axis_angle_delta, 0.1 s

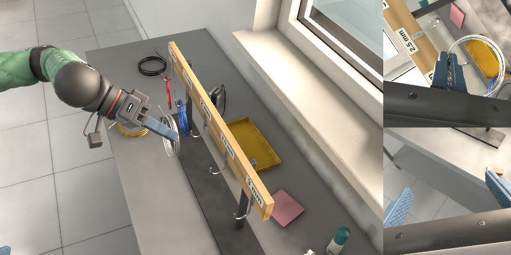R 671 -176 221, 52 59 -62, 82 -54 17, 110. L 903 85 222, 82 -22 -53, -28 65 -70, 2. Base. Camera 906 -416 755, 6 70 -72, 100 -9 0

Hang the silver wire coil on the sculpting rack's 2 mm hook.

right position: 0.0 0.0 0.0; rotation: -0.83 -0.50 0.23 0.1
left position: 0.3 -0.9 0.1; rotation: -0.20 -0.84 -0.50 0.2; gripper: 0.4
base: 0.0 0.0 0.0
